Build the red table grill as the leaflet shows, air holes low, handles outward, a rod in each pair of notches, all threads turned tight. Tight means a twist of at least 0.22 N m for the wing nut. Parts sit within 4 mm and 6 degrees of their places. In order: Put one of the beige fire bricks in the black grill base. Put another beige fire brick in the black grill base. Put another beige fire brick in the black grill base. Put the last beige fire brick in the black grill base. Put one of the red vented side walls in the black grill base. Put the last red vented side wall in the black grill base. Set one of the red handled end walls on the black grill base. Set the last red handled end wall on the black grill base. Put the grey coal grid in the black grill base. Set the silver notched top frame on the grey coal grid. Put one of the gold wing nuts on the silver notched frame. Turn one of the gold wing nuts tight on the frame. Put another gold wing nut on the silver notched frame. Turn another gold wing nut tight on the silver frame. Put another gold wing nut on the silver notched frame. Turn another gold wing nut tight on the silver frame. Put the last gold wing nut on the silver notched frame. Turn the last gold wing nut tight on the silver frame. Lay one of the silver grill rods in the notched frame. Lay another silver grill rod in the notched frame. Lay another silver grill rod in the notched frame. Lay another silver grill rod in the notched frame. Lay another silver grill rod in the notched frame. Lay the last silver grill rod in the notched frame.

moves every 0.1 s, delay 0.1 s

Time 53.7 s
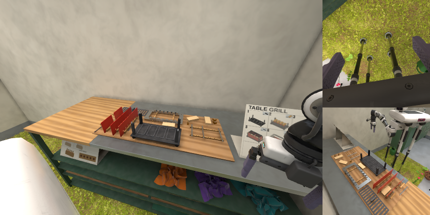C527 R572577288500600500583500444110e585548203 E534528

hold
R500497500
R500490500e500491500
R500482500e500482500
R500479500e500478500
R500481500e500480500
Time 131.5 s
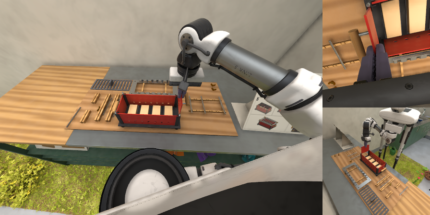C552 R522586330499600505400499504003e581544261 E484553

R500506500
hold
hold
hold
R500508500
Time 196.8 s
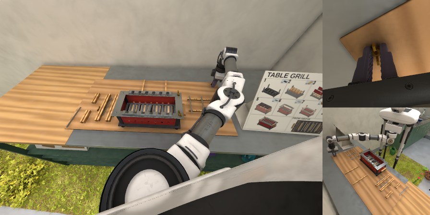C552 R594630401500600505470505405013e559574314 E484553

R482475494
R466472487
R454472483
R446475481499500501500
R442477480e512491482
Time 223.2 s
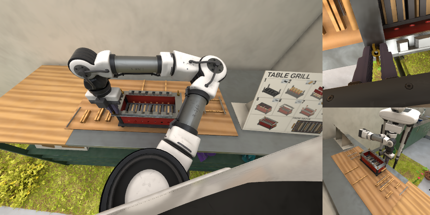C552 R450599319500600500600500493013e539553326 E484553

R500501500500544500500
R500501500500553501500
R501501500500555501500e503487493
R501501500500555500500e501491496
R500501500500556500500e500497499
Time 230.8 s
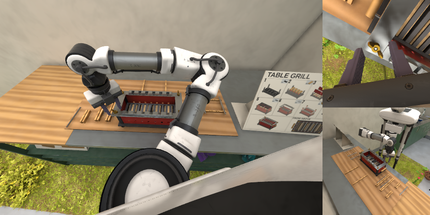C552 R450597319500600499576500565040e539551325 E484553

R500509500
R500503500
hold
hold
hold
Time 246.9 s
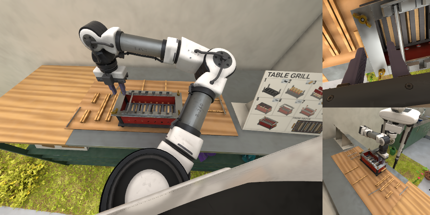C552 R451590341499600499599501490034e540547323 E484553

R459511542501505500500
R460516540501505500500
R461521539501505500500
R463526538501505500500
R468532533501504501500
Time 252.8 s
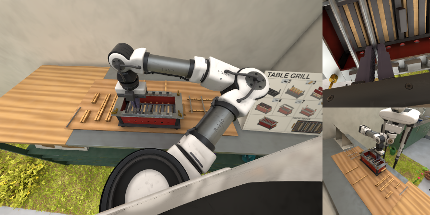C552 R472600328500600500600500495007e560553309 E484553

hold
R500501500499500500513
hold
hold
hold
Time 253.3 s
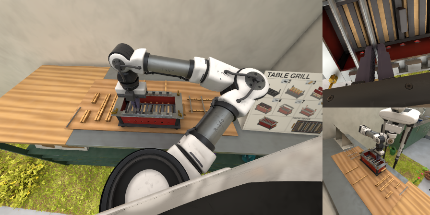C552 R472600328499600499600500495007e560554310 E484553

hold
hold
R500495500
R500487500
R491481499500500500514
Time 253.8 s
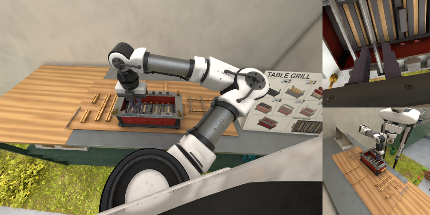C552 R473599328500600499600500495020e560553310 E484553

R476479498
R460483497
R448492496500501500500
R442501496
R441506495e446487526
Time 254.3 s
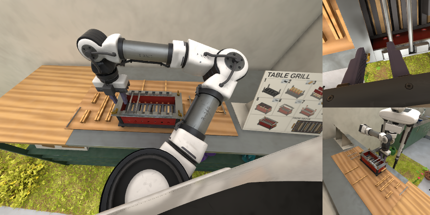C552 R454591326500600499600500494034e546545319 E484553

R441508495e444494524
R441510495e442510526
R441513496e442514523
R442515496500501501500
R443515495
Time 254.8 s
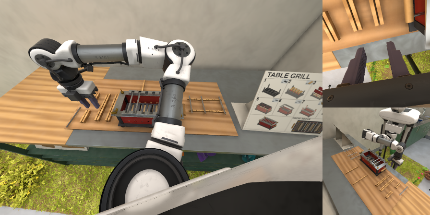C553 R422597323500600498600500494034e514545332 E484553

R443517495
R444520496
R444522496
R447522496
R453523497501501500500
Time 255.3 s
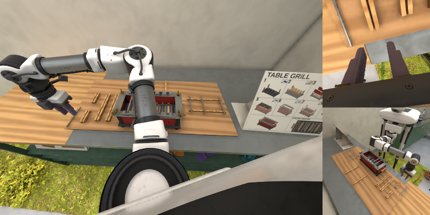C552 R391607321500600498600500493034e483549334 E484553

R463521498
R475516499
R486510499
hold
R499501501
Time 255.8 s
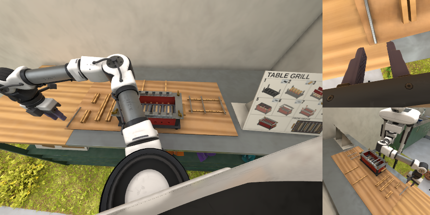C552 R376615319500600499600500492034e466555331 E484553

hold
hold
R500509506500500500490
R500518512500501500500
R500528516500502500500
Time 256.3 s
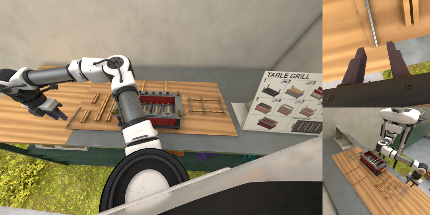C552 R376617321500600499600500492034e465556332 E484553

R500532516500502501500
R500528510
R500520503
R500510500500500500500
hold
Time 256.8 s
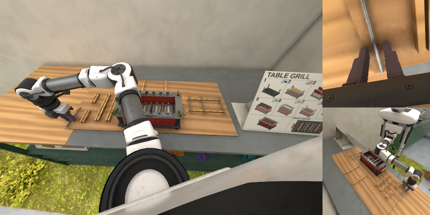C552 R376631326499600499599501490024e466563333 E484553

hold
hold
R500500500500500500476
hold
hold
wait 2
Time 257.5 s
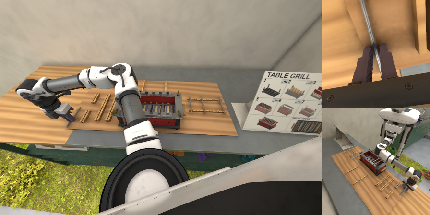C552 R376631326499600499599501490008e466564333 E484553

hold
R500495500
R500488500
R507479500
R519471500
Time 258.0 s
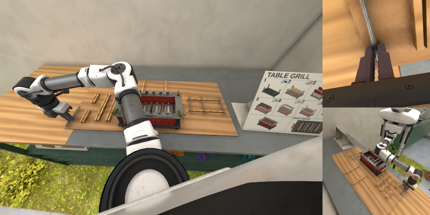C552 R376627326499600499599501490007e466563333 E484553

R532466501
R543466500
R550468500500499499500
R552470500
R554472500
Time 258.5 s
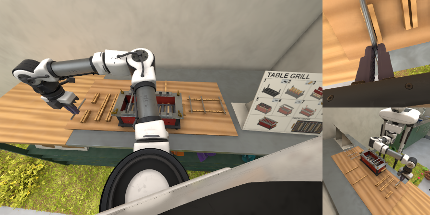C552 R397610327499600499600501491007e485552336 E484553

R555475501499499500500
R556477501
R557478500500499499500
R557480500
R558483500
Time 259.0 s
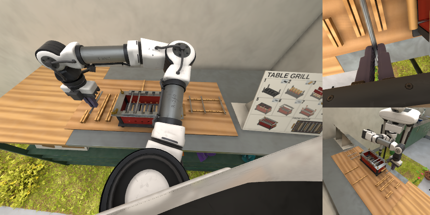C552 R427597327499600500600501492007e515546332 E484553

R559485500499499499500
R560488501
R560492501
R561496500500499499500
R558501500e549514465
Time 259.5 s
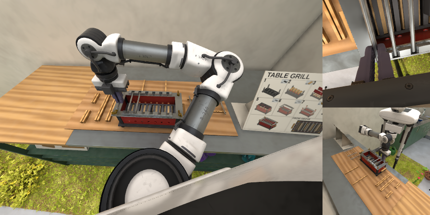C552 R459591327499600500600501493007e545548320 E484553

R551507500e543503460
R540510500499499500500e532500465
R527509500
R515507501
hold
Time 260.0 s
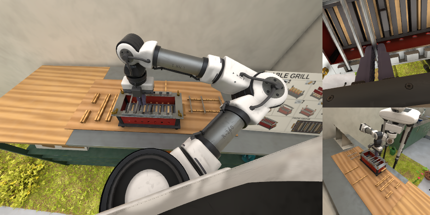C552 R481594327499600499600501495007e566552303 E484553

hold
hold
R500505500
R500509500
R500510500501500500500
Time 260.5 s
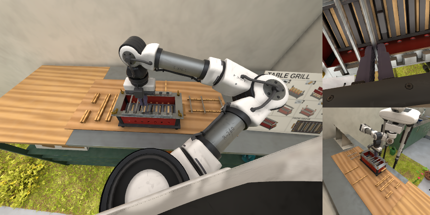C552 R482596327499600499600501495007e567553302 E484553

R500508500
R500508500
R500507500
R500504500
hold
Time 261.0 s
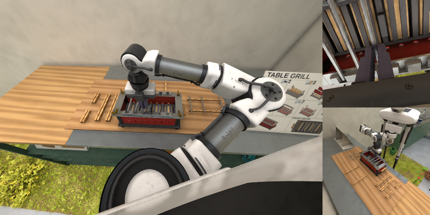C552 R481600327499600500600501495007e567555302 E484553

hold
R500501500500500499513
hold
R500501500500500500500
hold
hold
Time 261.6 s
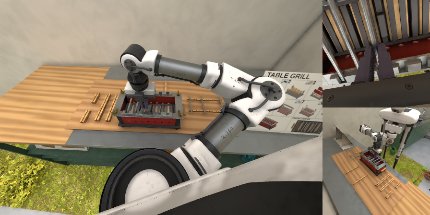C552 R481601327500600500600500495015e567555302 E484553

hold
R500495500
R500486500
R509478502500500500514
R525473505e512486476
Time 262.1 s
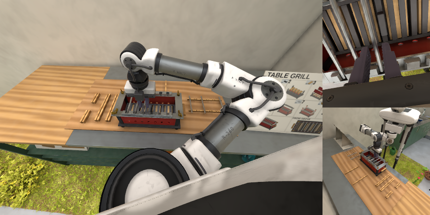C552 R481598327500600500600500495020e567554302 E484553

R541476509e519485462
R552484512e522490455
R558493513e521495453
R560499514e518502458
R560505514e514499459
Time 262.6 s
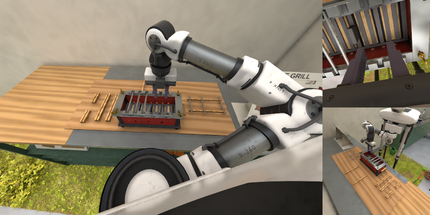C552 R504588333499600500600501495034e576549282 E484553

R559512513e511503465
R557519512e511514473
R554526512e510522480
R546534511
R534541508500499499500
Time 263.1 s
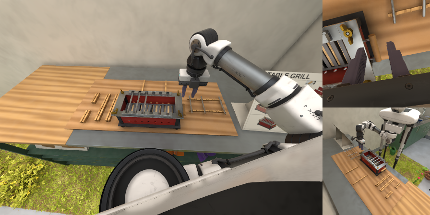C552 R535595340499600500600501495034e583555265 E484553

R521539505
R509530503
R502518501
R500507500
hold
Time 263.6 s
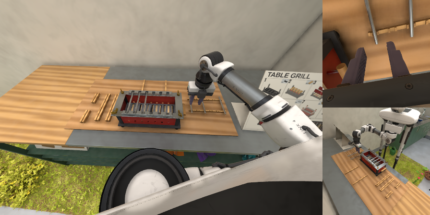C552 R546612342499600500600501496034e586564262 E484553

hold
R500509506500500500490
R500519511
R499528514
R499532515
